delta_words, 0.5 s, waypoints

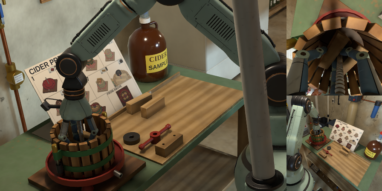R -254 737 1145, -7 99 -9, 62 11 78, 33, tips 0 -28 146, 18 13 145, -18 13 145. Base. Camera 865, -4 46 89, 100 8 0

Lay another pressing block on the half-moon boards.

R right 0 open 7t500496500i504502500m496502500 B500500500
